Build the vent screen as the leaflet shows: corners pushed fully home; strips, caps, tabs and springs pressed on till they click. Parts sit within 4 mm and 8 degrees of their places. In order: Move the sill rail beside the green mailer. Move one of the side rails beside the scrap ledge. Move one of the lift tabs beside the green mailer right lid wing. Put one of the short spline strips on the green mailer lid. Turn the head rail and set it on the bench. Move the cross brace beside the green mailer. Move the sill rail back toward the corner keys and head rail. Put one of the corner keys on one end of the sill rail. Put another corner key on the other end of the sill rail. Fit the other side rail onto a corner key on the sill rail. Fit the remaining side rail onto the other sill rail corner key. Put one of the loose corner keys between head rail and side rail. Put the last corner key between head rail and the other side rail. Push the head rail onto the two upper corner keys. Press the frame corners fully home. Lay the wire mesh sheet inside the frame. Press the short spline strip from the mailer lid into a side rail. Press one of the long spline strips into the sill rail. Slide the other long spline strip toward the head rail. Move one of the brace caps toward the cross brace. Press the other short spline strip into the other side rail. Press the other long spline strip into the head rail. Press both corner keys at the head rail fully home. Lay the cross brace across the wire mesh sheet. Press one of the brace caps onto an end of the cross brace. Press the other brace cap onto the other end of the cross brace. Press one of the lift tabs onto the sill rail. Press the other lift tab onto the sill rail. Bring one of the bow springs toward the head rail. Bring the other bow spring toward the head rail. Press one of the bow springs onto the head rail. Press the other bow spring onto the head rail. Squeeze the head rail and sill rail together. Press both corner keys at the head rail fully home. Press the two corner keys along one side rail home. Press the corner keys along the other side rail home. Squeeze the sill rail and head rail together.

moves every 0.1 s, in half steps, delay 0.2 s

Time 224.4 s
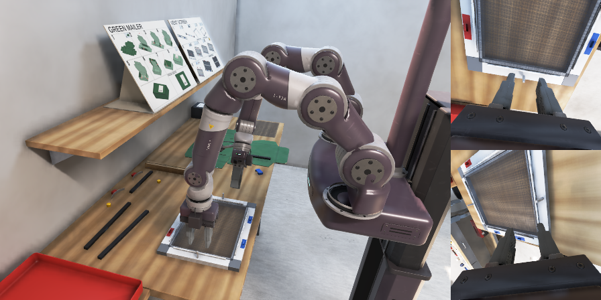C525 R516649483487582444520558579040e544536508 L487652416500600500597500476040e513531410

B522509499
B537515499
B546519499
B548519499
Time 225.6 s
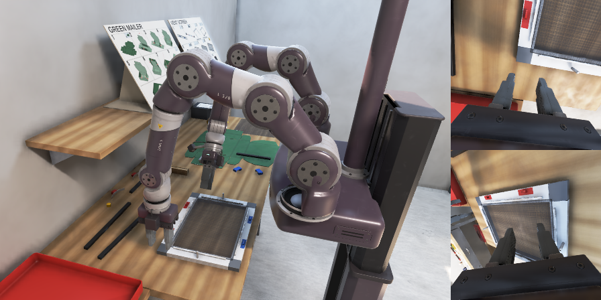C525 R490649480486582444520558579040e517536505 L461651413500600500597500475040e486531407

hold
hold
hold
hold
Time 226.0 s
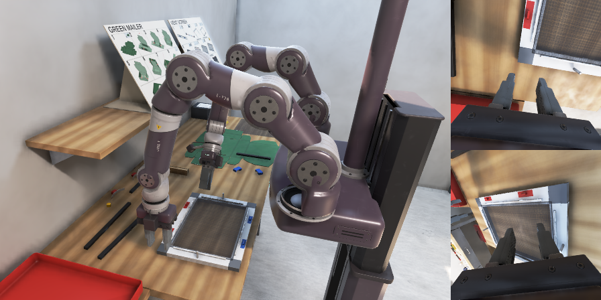C525 R489650479487582444520558579040e517536505 L460652413500600500597500475040e486531407

hold
R507498515503512500495 L496498509503502510495
R514496528504526498500 L493496520509504519500
R521496535506532499500 L495494524509504524500
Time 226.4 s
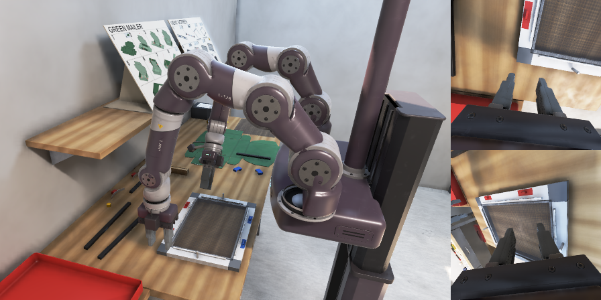C525 R489650480486582444521558579039e518536505 L460652413499600500597501475040e486531407

R521498538507534498500 L493494522508504526500
R520500540507536498500 L491494523508506526500
R523502547507542498500 L487492528507506530500
R528502556510548497500e520496510 L489492534503504537500e582528503
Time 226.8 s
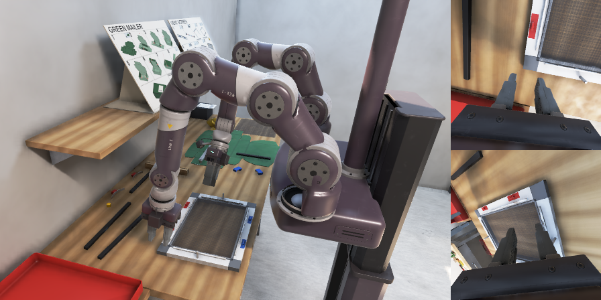C525 R493649487475584452540554574035e524533508 L458652418483598506594518473035e493531408

R532500564510554497500 L490492537496502539500e547518530
R533502567511556496500 L487492538486500539500e515510553
R531502565511556496500 L484490543478496533500e495506578
R532502564511554496500e561500485 L486494539468492523500e488510593
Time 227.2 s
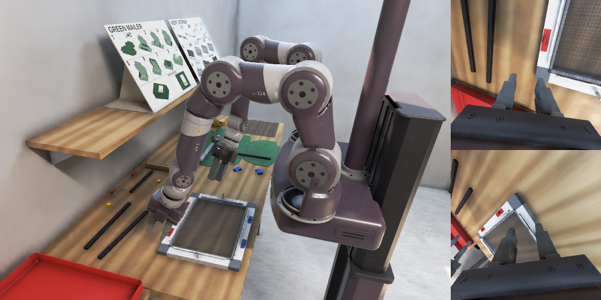C525 R498650499462587468564549558035e532531511 L454650426458590507586542470035e503534413

R534502568509556494500 L491498536462488511500
R537500567506558495500 L496500532461488499500
R539498569505560494500 L499500532462488487500
R541502570503560492500 L503506530466488475500
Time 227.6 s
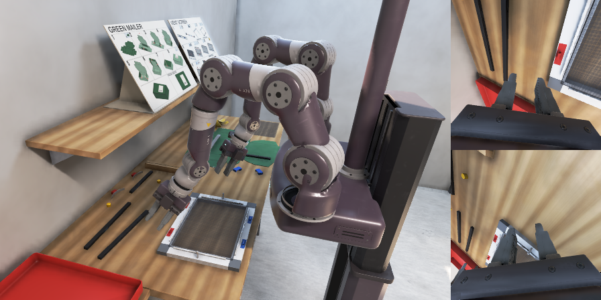C525 R505651513457590490584544531035e542531510 L451649434446583484581546464035e501537432

R541502570500562490500 L504510528472490467500
R542500568498564489500 L503510530479494462500
R543498569498564489500 L489518534483496463500
R544500568498562489500 L471526543488496466500
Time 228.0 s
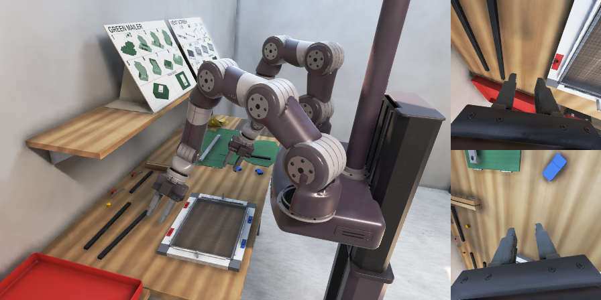C525 R513651527462592508592538492035e548530510 L451650441463585461590522463035e497543441

R544500568497562490500 L450526548492498477500
R543500569497564490500 L433520547
R546500569494564491500 L434510538
R547498567490564493500 L445502527502500501500
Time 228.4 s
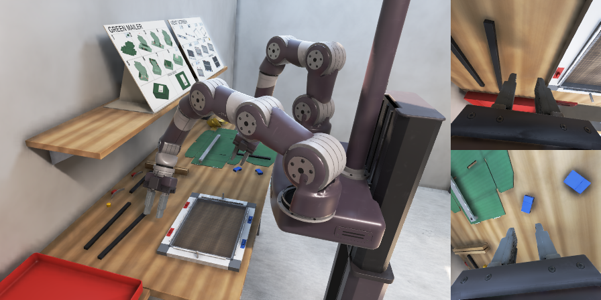C525 R522652542475595520582531452035e551531512 L444655450482587453593500464035e491561444

R548498570488564493500 L467498515
R547500572485566497500
R546500569484566498500
R546498569483564500500
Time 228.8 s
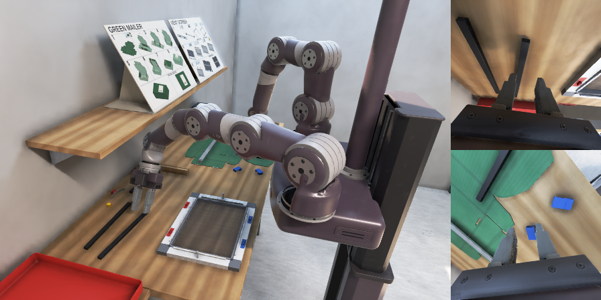C525 R532653555490598520553522418035e551532523 L434656456483587454593499464035e490572444

R546498569483564500500
R546498566481564499500
R540502560484560498500
R535506553486552499500
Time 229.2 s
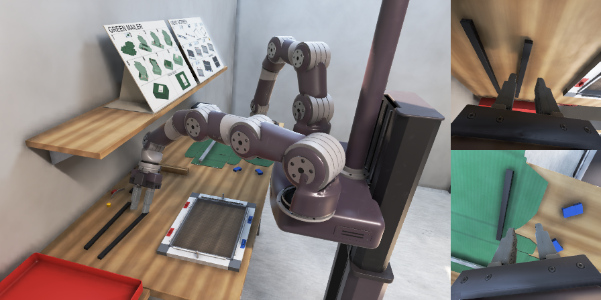C525 R541653569497600509510510401035e555535535 L434656456482587454593500464035e490572444

R525518536491536498500
R516528522496522499500
R507524508
R503510500500502500500
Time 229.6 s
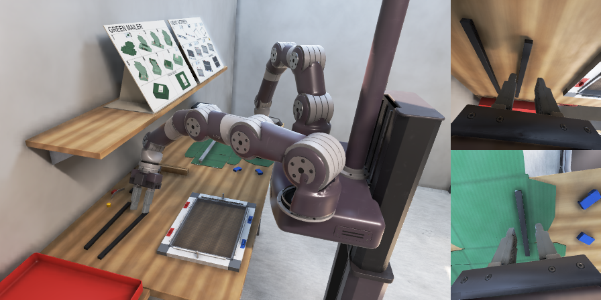C525 R547656579500600500477500403035e558541542 L434656456482587454593500464035e490572444

hold
hold
R501496498
hold
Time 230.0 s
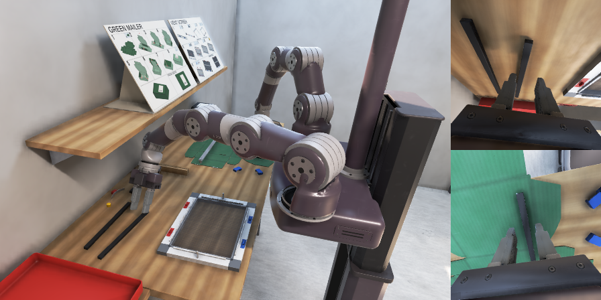C525 R548659580500600499475499403035e558543543 L434656456482587454593500464035e490572444

hold
R501496498 L501498496
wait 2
L502498497
hold
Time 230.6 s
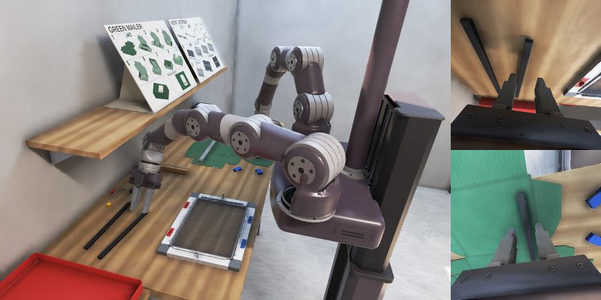C525 R548658580500600500475500403035e558542543 L434656456482587454593500464035e490572443

hold
R502496497
R504496495
hold
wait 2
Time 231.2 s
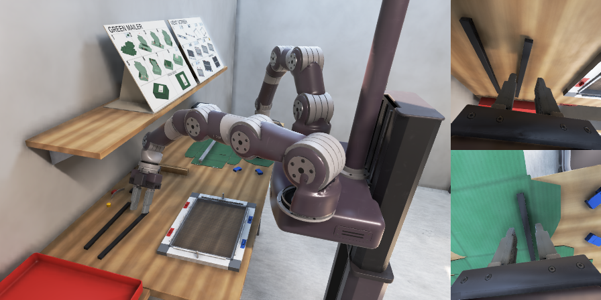C525 R548658580500600500475500403035e558542543 L434656456482587454593500464035e490571443

hold
hold
R501500496
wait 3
R501514498
R501532498
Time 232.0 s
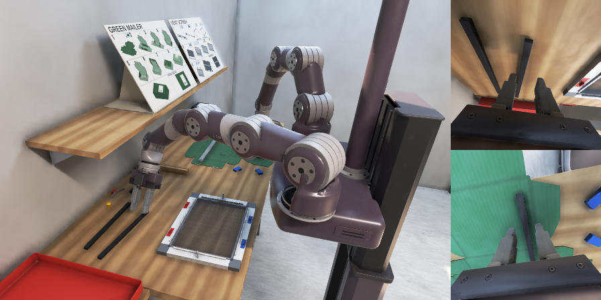C525 R548658579500600500475500403035e558542543 L434656456482587454593500464035e490571443

R501538498500502500500
R501534498
R502524497
R502512497
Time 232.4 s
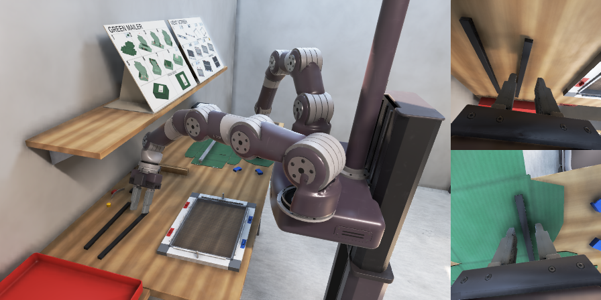C525 R548665580500600499474499403035e557548545 L434656456482587454593500464035e490571443

R501502498
hold
hold
R502502497
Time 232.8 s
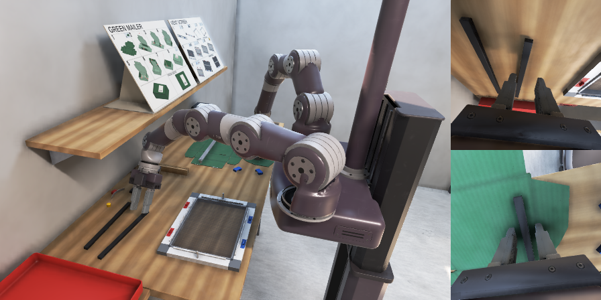C525 R548668580500600500474500403035e557550545 L434656456482587454593500464035e490571443

R502506497
R501498498
hold
R501498498
hold
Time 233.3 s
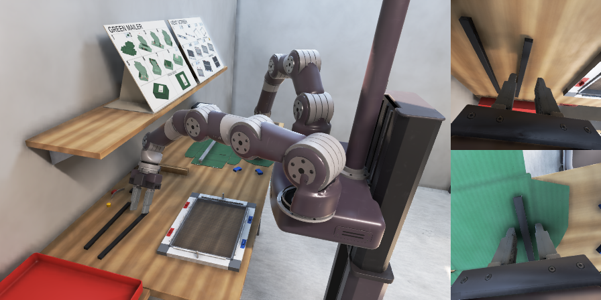C525 R548668580500600499474499403035e557550545 L434656456482587454593500464035e490572443

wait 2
R502496497
R502496497503498500465
R502496497
hold
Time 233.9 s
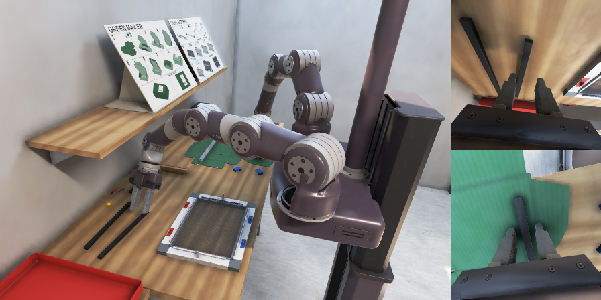C525 R548667579500600501475501403013e557549545 L434656456482587454593500464035e490571443

hold
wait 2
R501468498
R499440492
R491426466
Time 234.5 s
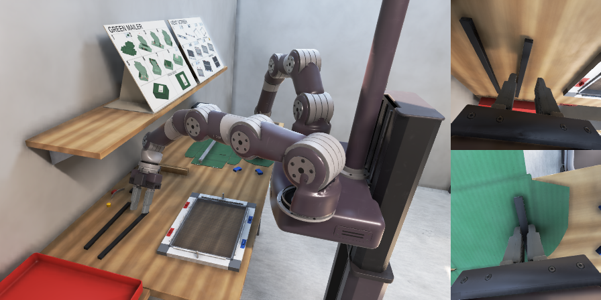C525 R548667579500600501475501403012e557548544 L434656456482587454593500464035e490571443

R480432436
R468456409
R462482393
R460498386
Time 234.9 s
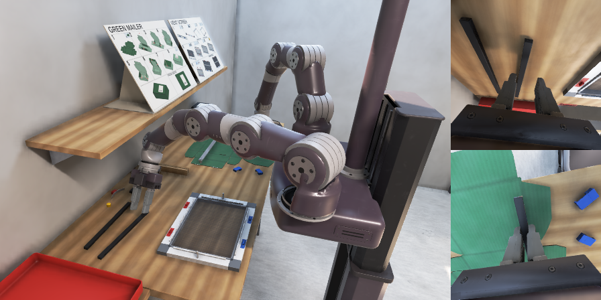C525 R545653571500600502475502403012e555534535 L434656456482587454593500464035e490572443

R458500385
R458500385
R458500382
R458500382
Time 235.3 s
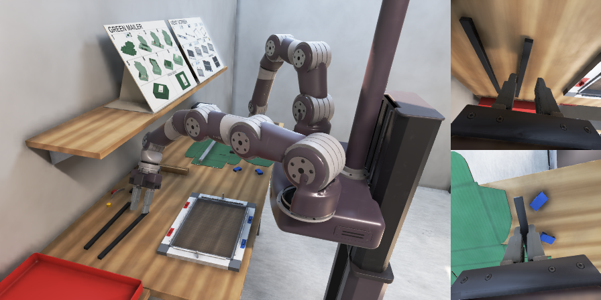C525 R537653549501600502475502403012e548529524 L434656456482587454593500464035e490572444

R458498382
R458498382496500502500
R460500383
R460500383e463500425
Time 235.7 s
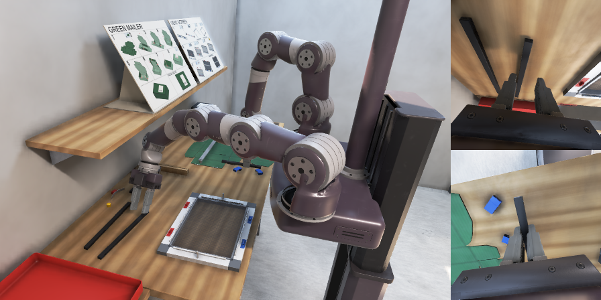C525 R528652526501600502475502403012e540527510 L434656456482587454593500464035e490572444

R458500382e472502417 Le500500500
R459500377
R461500381
R466510395
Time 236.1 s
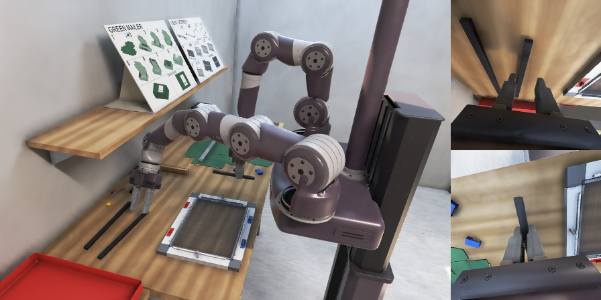C525 R519653503500600501475501403012e534527494 L434656456482587454593500464035e490571444

R471522414
R482534447
R495540476
R502528494
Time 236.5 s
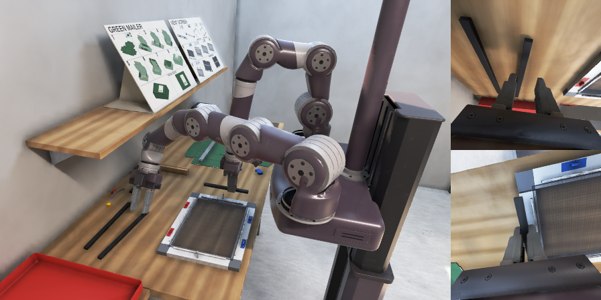C525 R512656484501600501475501403012e528531482 L434656455482587454593500464035e490571444

R501510498499500502500
hold
hold
R497504498
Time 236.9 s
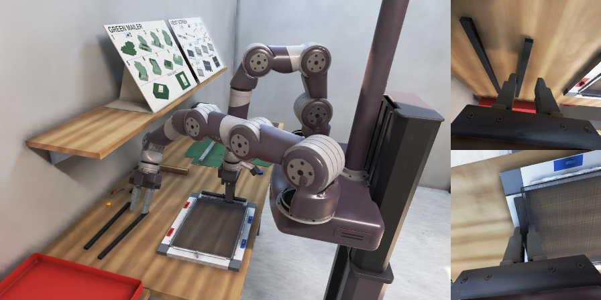C525 R512661482500600500475500403012e526535482 L434656456482587454593500464035e490571444

R492508497500498500500
R494508498
R498506499
R501506498
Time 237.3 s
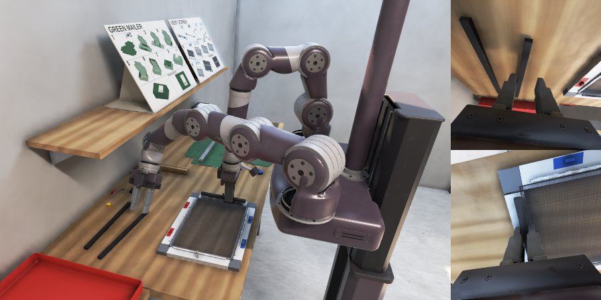C525 R511662482500600500476500403012e525536482 L434656455482587454593500464035e490571444

R501506498
R501508498
R501508498
R501510498
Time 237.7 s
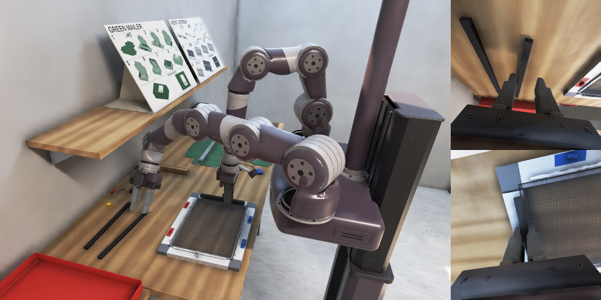C525 R511663482500600500476500403012e524538482 L434656455482587454593500464035e490571444

R503512500500500497500
R503516500
R501518498498500496500
hold
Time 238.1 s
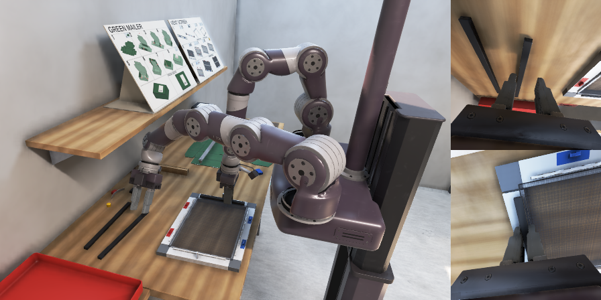C525 R511664482500600500476500403012e523538482 L434656455482587454593500464035e490572444

hold
hold
R501512498
R501508498500500500500
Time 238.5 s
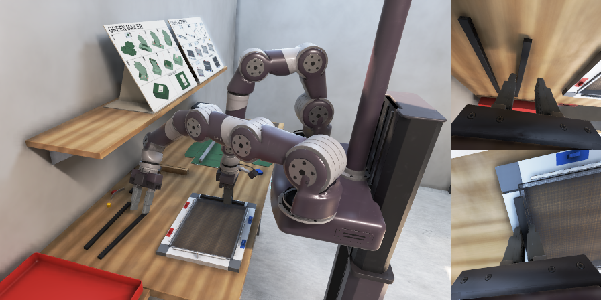C525 R511664482501600500476500403012e523538482 L434656455482587454593500464035e490572444

R501502498
R501500498500500500512
R501498498
hold
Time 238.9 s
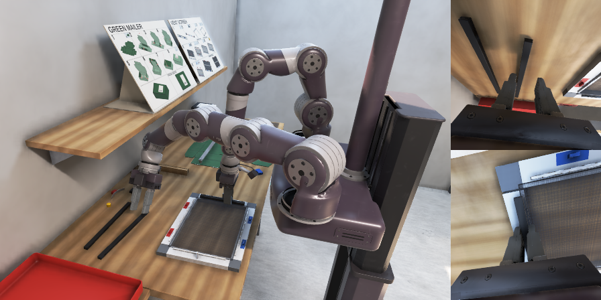C525 R511664482501600500476500403012e524538482 L434656455482587454593500464035e490572444

hold
R502496497
R501482498
R501468498
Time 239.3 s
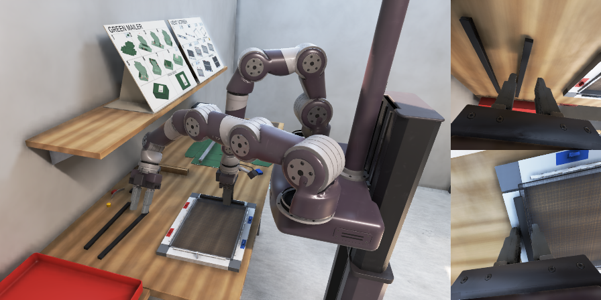C525 R511664482501600499476500403024e524538482 L434656455482587454593500464035e490571444

R503464500
R503472500
R501484498
hold
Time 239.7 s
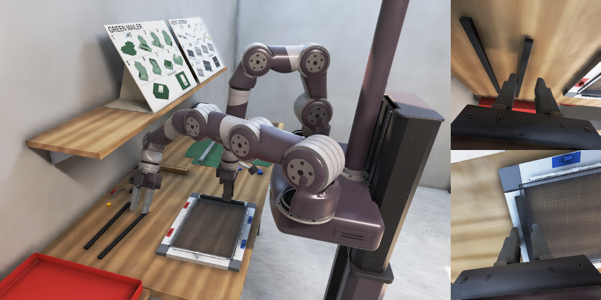C525 R511658482501600499476500403024e527532482 L434656455482587454593500464035e490571444

R501498498
hold
L505498504
L517498525
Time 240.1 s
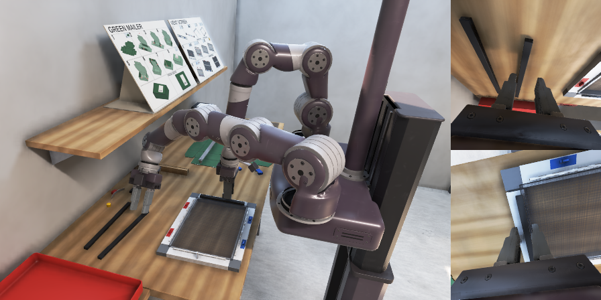C525 R511657482501600499476500403024e527532482 L434656455482587454593500464035e490571444

L530496550
L542486571499500504500
L548476573497502510500
L537476530496502522500
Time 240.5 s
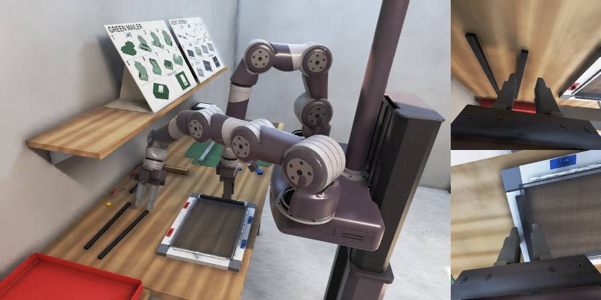C525 R511657482501600500476500403024e527532482 L439655465481586453593501464035e494575448

L524480478497504535500
L514486443496506542500
L513488435496506542500
L512490434495506541500
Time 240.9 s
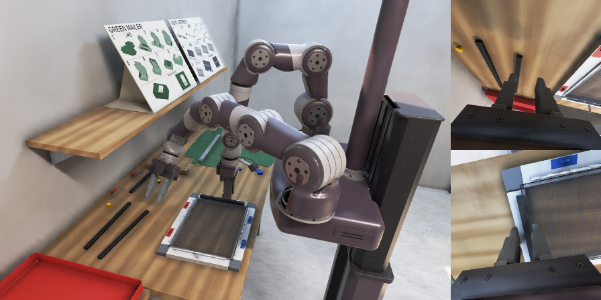C525 R511657482501600499476500403024e527532482 L444651464462579452590520461035e500561452

L510490433494506542500
L511490428495508541500
L515490419499514539500
L519492407505522524500
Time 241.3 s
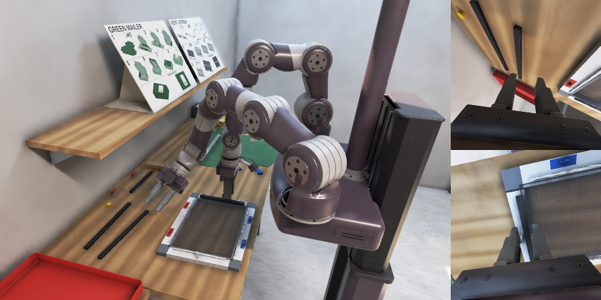C525 R511657482501600499476500403024e527532482 L447649451439563452579543456035e503554452

L522496402511530508500
L527500403515534493500
L529504410516536485500
L530504415515532476500
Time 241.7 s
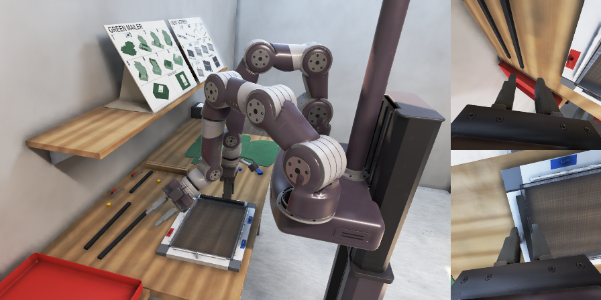C525 R511657482501600499476500403024e527532482 L451649431426559469565553445035e501547443

L530506423514526471500
L528506431512518467500
L527504440509512462500
L525502446505508459500
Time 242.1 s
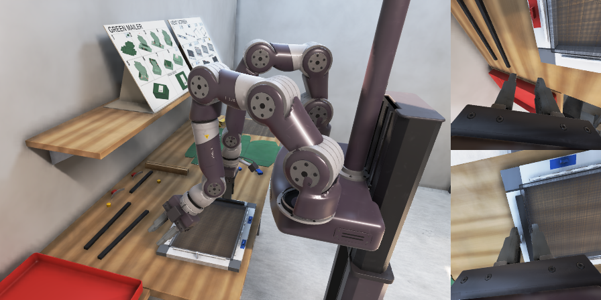C525 R511657482501600499476500403024e527532482 L457650415435575489563546438035e492538423

L525502449505506459500
L524502451505504459500
L524502451504502458500
L523502452504502458500
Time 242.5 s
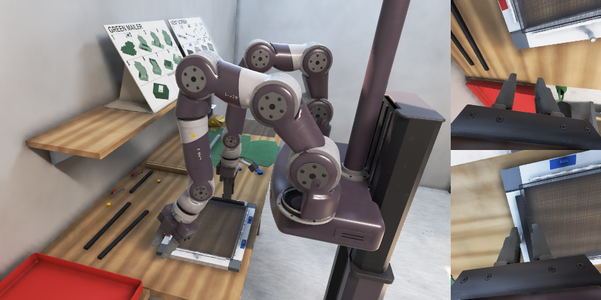C525 R511657482501600499476500403024e527532482 L462651403459591495571529436035e489530405

L523500455504504461500
L519500464503502470500
L513500475500502480500
L507498483501502486500
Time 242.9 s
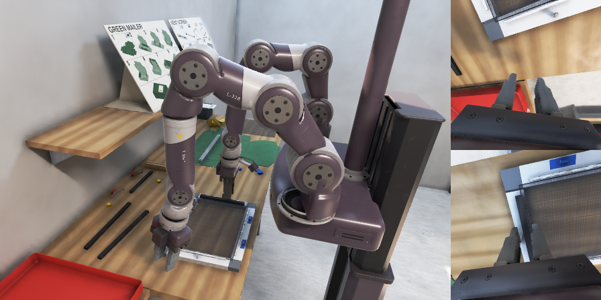C525 R511657482501600500476500403024e527532482 L466651394484599498575511435035e488527394

L509498484502500487500
L511502488503500485500
L513502485502502484500
L511500486498502489500
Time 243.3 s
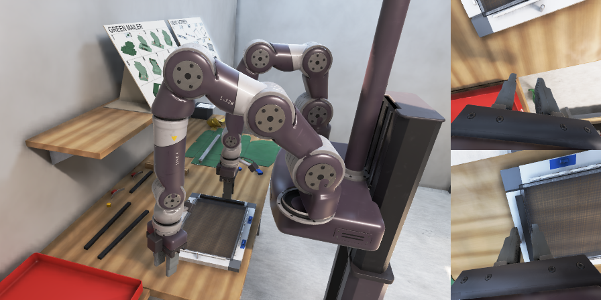C525 R511657482501600500476500403024e527532482 L468651391494600501576505435035e485526390

L506498489
L504498498
hold
L502498501500500500500
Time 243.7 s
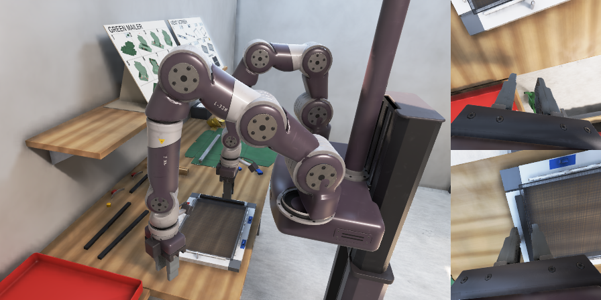C525 R511657482501600500476500403024e527532482 L469651388499600500575500434035e484527389

hold
R498494499500504500511
R488480493498512499500
R473472485495524496500
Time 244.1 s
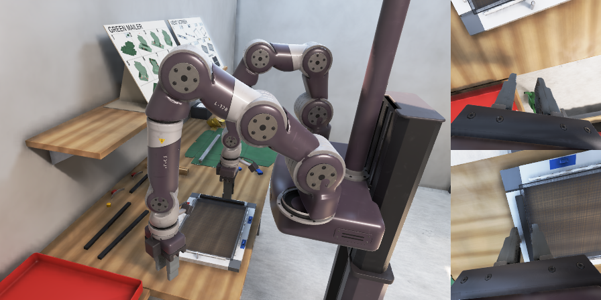C525 R510657482501600500475500403034e527532482 L469651389500600500575500434035e484527389

R455478477490542493500
R443490470489554492500
R435496467486560492500
R435498467484560491500
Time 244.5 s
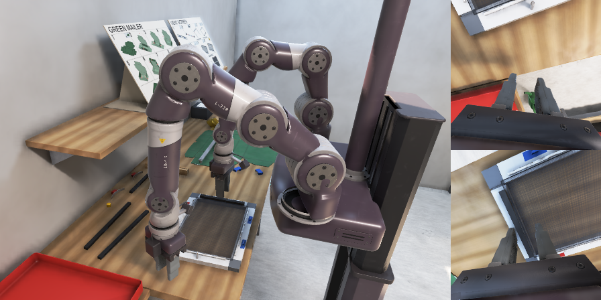C525 R502653477505600494450497414035e525531481 L469651389499600500575500434035e484527389

R435498467483558493500
R437498468480556493500
R437496468478556493500
R435496470478554493500
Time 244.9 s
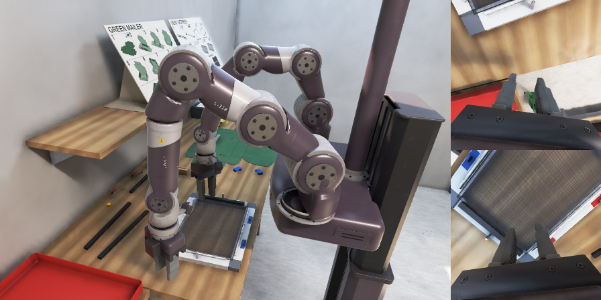C525 R488653470506598481419493442035e518535482 L469651389500600500575500434035e484526389

R435496470476552495500
R437496468476550495500
R438496469474548495500
R438496469472546497500
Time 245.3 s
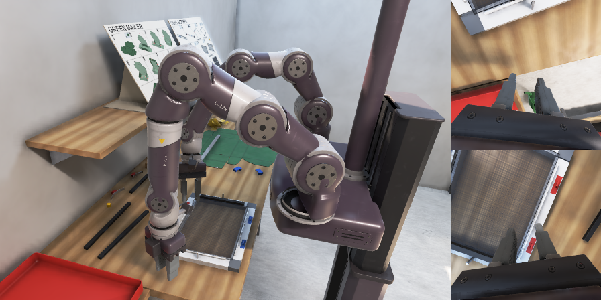C525 R474652464500593464403492478035e513541484 L469651389500600500575500434035e484526389

R439494472471546499500
R439494472470544497500
R436496472470542497500
R430500473471540499500
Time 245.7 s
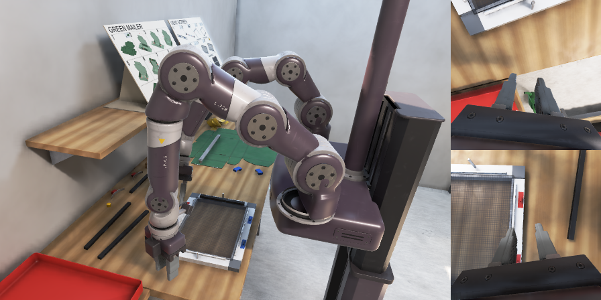C525 R461652457489585448401494511035e509547486 L469651389500600500575500434035e484526389

R417512474476536499500
R407518474482526501500
R406518475490514500500
R417512481496506502500
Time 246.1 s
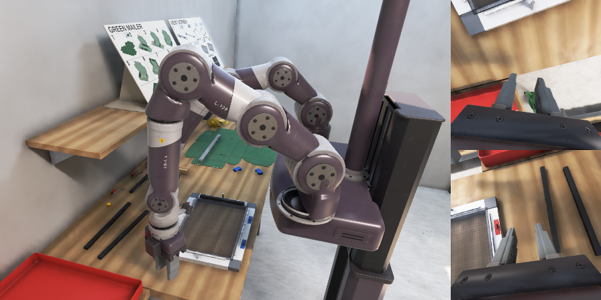C525 R444654451477575439406500535035e504559485 L469651389499600500575500434035e484526389

R437510488
R458506494 L504498501
R481502499
hold
